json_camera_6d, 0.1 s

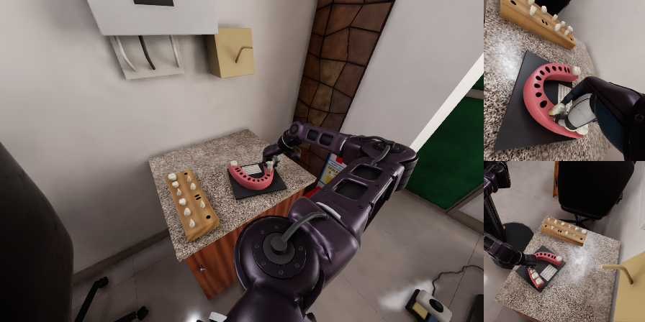R 121 21 692, 9 71 70, -97 -11 23, 9, tips 13 24 105, 13 53 105, 6 38 52, -8 35 47, -18 35 43. Base. Head -69 39. Camera 541, 0 -78 -63
{"arm": {"position": [0.121, 0.021, 0.692], "rotation": [-0.242, 0.693, -0.679, -0.967, -0.110, 0.232], "gripper": 0.009, "thumb": [0.013, 0.024, 0.105], "index": [0.013, 0.053, 0.105], "middle": [0.006, 0.038, 0.052], "ring": [-0.008, 0.035, 0.047], "little": [-0.018, 0.035, 0.043]}, "base": [0.000, 0.000, 0.000], "head": [-1.197, 0.679]}

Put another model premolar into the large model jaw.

{"arm": {"position": [0.121, 0.030, 0.699], "rotation": [-0.242, 0.694, -0.678, -0.967, -0.110, 0.231], "gripper": 0.000, "thumb": [0.014, 0.038, 0.101], "index": [0.015, 0.040, 0.101], "middle": [0.006, 0.038, 0.052], "ring": [-0.008, 0.035, 0.047], "little": [-0.018, 0.035, 0.043]}, "base": [0.000, 0.000, 0.001], "head": [-1.197, 0.679]}
